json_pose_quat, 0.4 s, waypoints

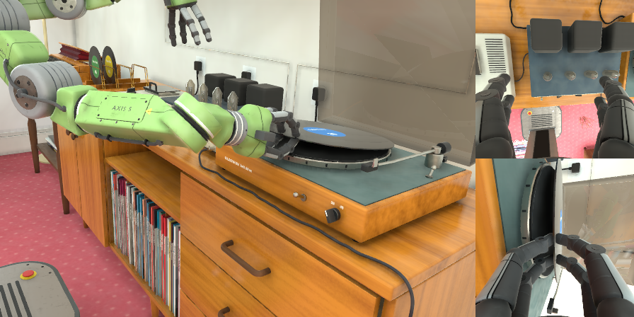R 540 -575 301, 96 14 -24, 23 3 97, 0, tips 18 -4 146, 18 7 145, -18 7 145, -18 -4 146. L 614 -66 449, 23 -12 -97, -4 -99 11, 126, tips 18 74 147, 18 -74 147, -18 -74 147, -18 74 147. Camera -17 -1142 520, 58 75 -33, 80 -60 5
{"right": {"position": [0.540, -0.575, 0.301], "rotation": [0.405, 0.515, 0.594, 0.467], "gripper": 0.000, "thumb": [0.018, -0.004, 0.146], "index": [0.018, 0.007, 0.145], "middle": [-0.018, 0.007, 0.145], "ring": [-0.018, -0.004, 0.146]}, "left": {"position": [0.614, -0.066, 0.449], "rotation": [0.057, 0.992, -0.014, 0.116], "gripper": 0.126, "thumb": [0.018, 0.074, 0.147], "index": [0.018, -0.074, 0.147], "middle": [-0.018, -0.074, 0.147], "ring": [-0.018, 0.074, 0.147]}}

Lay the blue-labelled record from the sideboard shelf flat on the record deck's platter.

{"right": {"position": [0.539, -0.576, 0.289], "rotation": [0.362, 0.550, 0.628, 0.415], "thumb": [0.018, -0.005, 0.146], "index": [0.018, 0.008, 0.146], "middle": [-0.018, 0.008, 0.146], "ring": [-0.018, -0.004, 0.147]}, "left": {"rotation": [0.052, 0.992, -0.012, 0.112]}}
